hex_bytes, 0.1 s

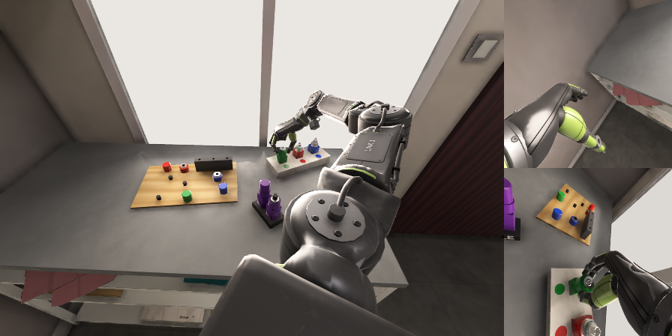R 122 484 657, 1 100 0, -99 1 15, 29, tips 14 24 124, 24 68 125, 6 68 125, -10 40 63, -21 39 57. L -548 343 72, 0 100 0, 89 0 -46, 96, tips 15 12 123, 21 -106 124, 4 -106 125, -13 -107 122, -28 -104 102. Base. Head -63 41. Camera 574, 0 66 75, 100 0 0

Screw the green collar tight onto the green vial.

80A7ED7FB80B8079E6D97800800800800800800800800800800800800800800800800800800800800800000800800800800800800800800800800800800800800800800800800800800
